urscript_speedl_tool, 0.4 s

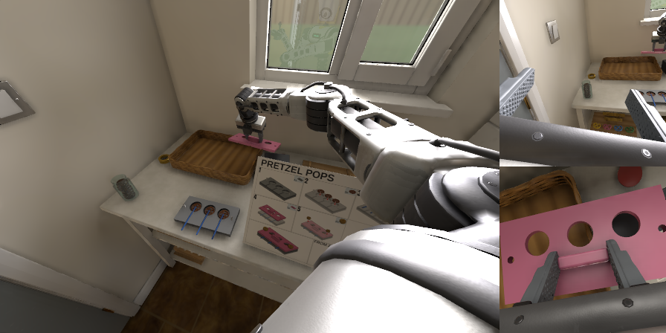R 20 404 638, 16 93 33, 91 0 -42, 55. L -518 151 -91, 5 7 100, 93 35 -8, 110. Base. Head -36 42. Camera 574, 0 67 74, 100 0 0

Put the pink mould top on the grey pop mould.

speedl(in_tool([-0.152, -0.152, -0.052, 0.03, 0.06, -0.06]), a=5) # right
rq_move(150) # right
speedl(in_tool([0.000, 0.000, 0.000, 0.00, 0.00, 0.00]), a=5) # left
rq_move(0) # left
set_base([0.000, 0.000, 0.000])
set_head([0.00, 0.00])
